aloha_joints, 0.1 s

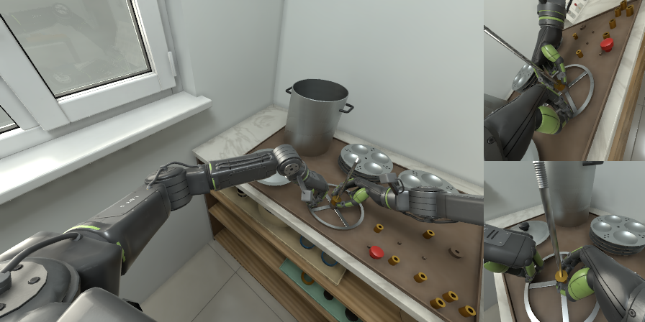R joints 100 26 -146 76 -145 -16 -56, 583 -94 905, -19 59 -78, 97 24 -6, 20, tips 14 30 124, 23 65 125, 6 65 125, -10 40 64, -21 39 57. L joints 59 19 -68 79 61 -57 -3, 548 -14 890, 1 0 -100, -56 83 -1, 0, tips 13 -45 122, 24 -46 122, 6 -53 125, -10 -43 56, -22 -42 51. Torso joints 465. Base. Camera 101 33 1439, 67 29 -68, 40 -92 0
[1.038, 0.337, -1.189, 1.385, 1.062, -0.987, -0.048, 0.00, 0.013, -0.045, 0.122, 0.024, -0.046, 0.122, 0.006, -0.053, 0.125, -0.010, -0.043, 0.056, -0.022, -0.042, 0.051, 1.746, 0.449, -2.544, 1.321, -2.527, -0.286, -0.977, 0.21, 0.014, 0.030, 0.124, 0.023, 0.065, 0.125, 0.006, 0.065, 0.125, -0.010, 0.040, 0.064, -0.021, 0.039, 0.057, 0.465, 0.000, 0.000, 0.000]

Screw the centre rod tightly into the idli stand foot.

[1.034, 0.335, -1.193, 1.381, 1.059, -0.986, -0.047, 0.00, 0.020, -0.073, 0.105, 0.020, -0.037, 0.117, 0.004, -0.037, 0.115, -0.010, -0.043, 0.056, -0.022, -0.042, 0.051, 1.667, 0.591, -2.302, 1.513, -2.486, 0.114, -1.042, 0.04, 0.019, 0.064, 0.107, 0.021, 0.044, 0.117, 0.005, 0.047, 0.117, -0.010, 0.040, 0.061, -0.020, 0.040, 0.055, 0.464, 0.000, 0.000, 0.000]
